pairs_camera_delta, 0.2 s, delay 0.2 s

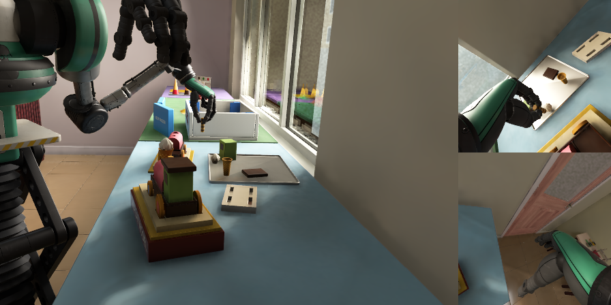R -101 -124 443, -5 96 27, 78 20 -59, 96, tips 15 -12 123, 21 106 124, 4 106 125, -13 107 122, -28 104 102. L -88 -112 1197, -3 96 27, -99 -7 15, 4, tips 15 -35 124, 23 -54 125, 6 -54 125, -10 -42 58, -22 -41 52. Base. Camera 1198, 5 -96 -27

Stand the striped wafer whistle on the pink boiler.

R: position x=+0 y=+0 z=+0 | L: position x=-86 y=-4 z=+29 rotation rx=+0.2 ry=-0.6 rz=+0.3 grip=-4 thumb thumb_x=-1 thumb_y=-6 thumb_z=-1 index index_x=-1 index_y=+3 index_z=-1 middle middle_x=+0 middle_y=+4 middle_z=-2 ring ring_x=+0 ring_y=+1 ring_z=+1 little little_x=+0 little_y=+0 little_z=+0 | base forward=+0 left=+0 turn_left=+0.0
